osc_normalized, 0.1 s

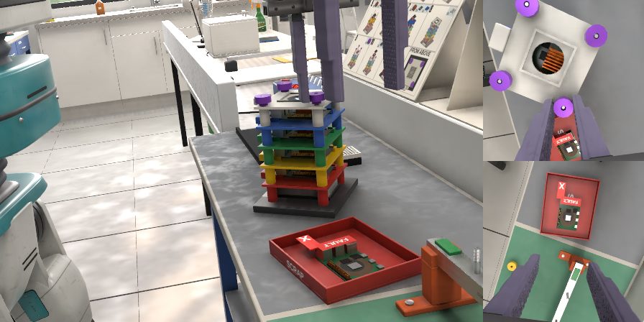R 601 -265 249, 0 0 -100, 91 42 0, 64. L 564 -21 193, 0 0 -100, 98 17 0, 25. Base. Camera 510 -901 379, -7 95 -30, 99 4 -11

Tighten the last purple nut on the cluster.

[0.000, 0.000, 0.000, 0.000, 0.000, 0.000, 0.00, -0.001, -0.002, -0.002, 0.000, 0.000, -0.353, 0.68, 0.000, 0.000, 0.000]
